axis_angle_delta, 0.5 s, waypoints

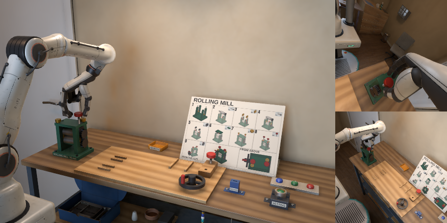R 566 114 210, 0 0 -100, -52 85 0, 44, tips 22 33 177, 34 99 178, 8 99 178, -14 57 94, -30 55 84. Base. Camera -478 -842 609, 87 42 -28, 43 -90 0

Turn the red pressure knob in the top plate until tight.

position: 0.4 -0.6 0.2; gripper: 3.8; thumb: 0.0 0.1 0.0; index: 0.0 -0.6 -0.1; middle: 0.1 -0.6 -0.1; ring: 0.0 0.0 0.0; little: 0.0 0.0 0.0
base: 0.0 0.0 0.0
